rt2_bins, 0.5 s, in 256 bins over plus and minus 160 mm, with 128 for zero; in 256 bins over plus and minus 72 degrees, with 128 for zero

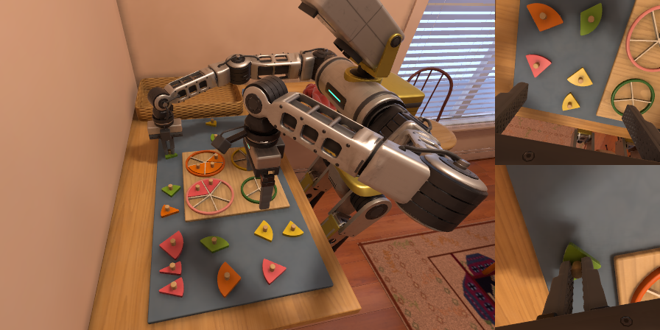R 615 -175 876, 0 -1 -100, -100 -2 0, 11. L 400 238 1076, 0 0 -100, 0 -100 0, 110. Base. Camera 531 640 1497, -19 -73 -66, -97 22 4

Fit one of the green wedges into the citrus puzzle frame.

0 120 134 159 128 128 122 254 128 128 128 128 128 128 0 128 128 128
